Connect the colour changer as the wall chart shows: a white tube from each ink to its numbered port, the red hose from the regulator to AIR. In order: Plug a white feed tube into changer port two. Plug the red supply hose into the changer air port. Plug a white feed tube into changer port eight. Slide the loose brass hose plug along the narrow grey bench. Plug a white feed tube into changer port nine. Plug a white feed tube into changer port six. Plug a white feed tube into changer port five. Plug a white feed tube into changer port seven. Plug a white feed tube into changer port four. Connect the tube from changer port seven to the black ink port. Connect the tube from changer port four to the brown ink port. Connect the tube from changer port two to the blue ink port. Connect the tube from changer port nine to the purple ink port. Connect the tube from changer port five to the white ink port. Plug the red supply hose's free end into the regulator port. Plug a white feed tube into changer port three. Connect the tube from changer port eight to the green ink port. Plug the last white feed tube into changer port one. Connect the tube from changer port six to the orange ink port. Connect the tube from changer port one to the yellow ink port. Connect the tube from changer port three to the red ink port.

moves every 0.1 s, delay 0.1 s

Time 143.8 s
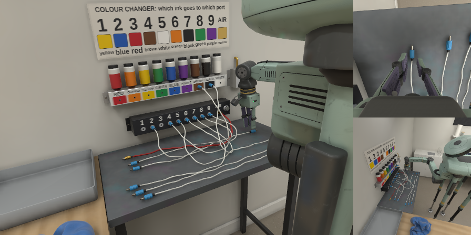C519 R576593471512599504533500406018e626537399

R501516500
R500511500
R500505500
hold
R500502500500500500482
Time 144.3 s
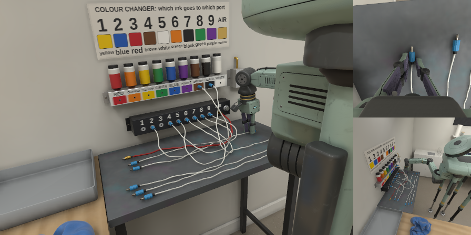C519 R576598471512599504532500405018e626539399

hold
hold
hold
hold
hold
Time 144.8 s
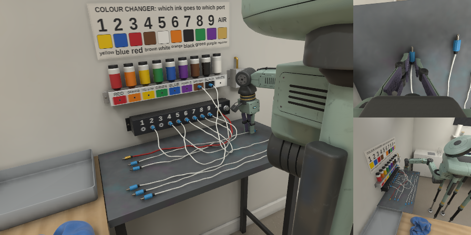C519 R576598472512599505532501405012e626539399

hold
hold
R501495499e499494500
R501487500e499490499
R502472501500496500500e498484498
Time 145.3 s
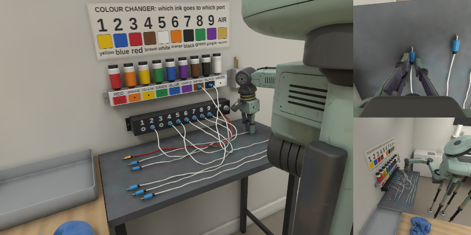C519 R576597471512599504532500405012e626539399

R503461502500491500500e498480496
R504451502500486499500
R504445503500483499500
R504444502500481500500
R505444502500481500500e494476496
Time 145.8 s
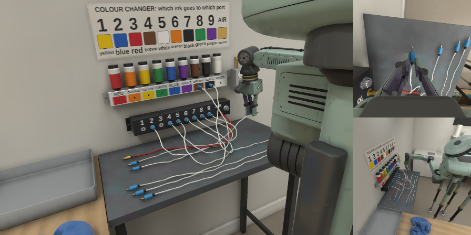C519 R577574473511599507552500415011e625529397

R505445503500481499500e492476497
R503444503500481499500e490477499
R496445500500480500500e488478501
R487448496500480500500e485478502
R471463491500481499500e484484506
